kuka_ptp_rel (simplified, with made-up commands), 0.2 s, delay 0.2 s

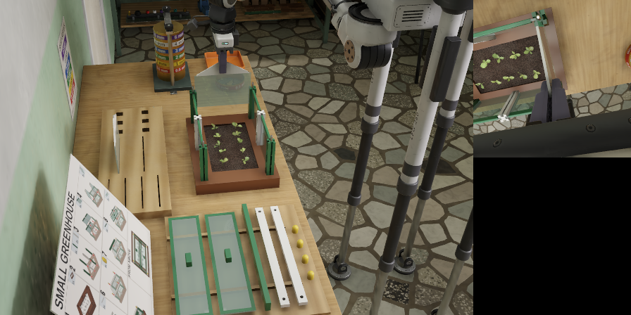R joints 83 107 -80 120 109 -90 39, 619 -138 216, 1 0 -100, -1 -100 0, 3. Torso joints 639. Base. Camera 830 1316 1013, -14 -78 -61, -99 17 1

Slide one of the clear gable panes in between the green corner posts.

PTP_REL {A1 -0.19, A2 -1.28, A3 -1.91, A4 0.60, A5 -2.12, A6 1.02, A7 0.45}
GRIP(0.3)
